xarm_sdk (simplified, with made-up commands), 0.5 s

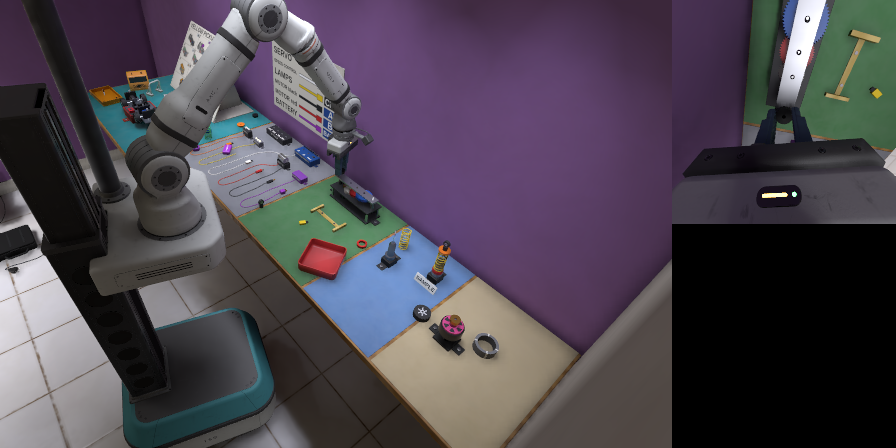R 580 124 101, 1 -1 -100, -82 -58 0, 21. Base. Camera 108 -852 853, 32 66 -67, 92 -38 7
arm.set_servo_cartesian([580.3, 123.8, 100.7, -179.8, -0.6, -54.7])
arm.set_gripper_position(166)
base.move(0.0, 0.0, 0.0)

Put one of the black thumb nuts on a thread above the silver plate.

arm.set_servo_cartesian([580.6, 123.1, 94.6, -179.9, -0.5, -54.7])
arm.set_gripper_position(119)
base.move(0.2, 0.0, 0.0)
